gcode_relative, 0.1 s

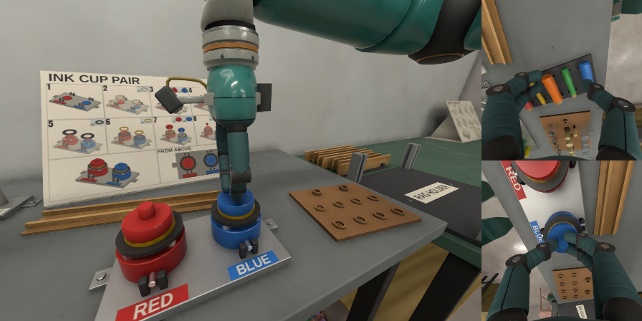R 383 -110 96, 1 -2 -100, 97 -23 1, 8, tips 0 -13 144, 12 10 146, -12 13 146. L 396 240 115, 0 1 -100, -97 23 0, 61, tips 0 40 145, 12 -38 146, -12 -39 146. Base. Head -23 20. Camera 193 -37 208, 86 -37 -34, -40 -92 0

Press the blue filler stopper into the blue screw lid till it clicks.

T1 G91 G1 X0.2 Y-0.1 Z0.4 A0.0 B-0.2 C-0.1 S13.4
T1 M100 (thumb) 0.0 -1.5 0.2
T1 M100 (index) 0.0 1.7 0.1
T1 M100 (middle) 0.0 1.6 0.0
T2 G91 G1 X0.0 Y0.0 Z0.0 A0.0 B0.0 C0.0 S61.2
